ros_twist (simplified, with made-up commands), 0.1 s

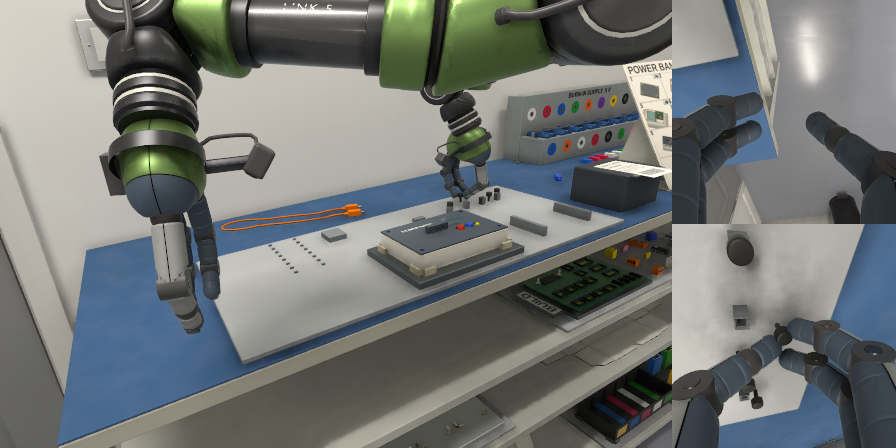R 533 -52 37, 29 -20 -93, 94 22 25, 0, tips 0 -10 144, 12 11 147, -12 3 144. L 235 545 127, 0 0 -100, -96 28 0, 32, tips 0 25 146, 12 -24 147, -12 -24 147. Base. Camera -104 566 308, 84 -41 -36, -46 -89 -7

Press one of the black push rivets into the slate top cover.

right_twist: {linear: {x: -0.078, y: 0.078, z: 0.117}, angular: {x: 0.13, y: -0.06, z: 0.67}}
right_gripper: {position: 0.000}
right_thumb: {thumb_x: 0.000, thumb_y: 0.000, thumb_z: 0.000}
right_index: {index_x: 0.000, index_y: 0.000, index_z: 0.000}
right_middle: {middle_x: 0.000, middle_y: 0.000, middle_z: 0.000}
left_twist: {linear: {x: 0.000, y: 0.000, z: 0.000}, angular: {x: 0.00, y: 0.00, z: 0.00}}
left_gripper: {position: 0.032}
left_thumb: {thumb_x: 0.000, thumb_y: 0.000, thumb_z: 0.000}
left_index: {index_x: 0.000, index_y: 0.000, index_z: 0.000}
left_middle: {middle_x: 0.000, middle_y: 0.000, middle_z: 0.000}
cmd_vel: {linear: {x: 0.000, y: 0.000}, angular: {z: 0.00}}
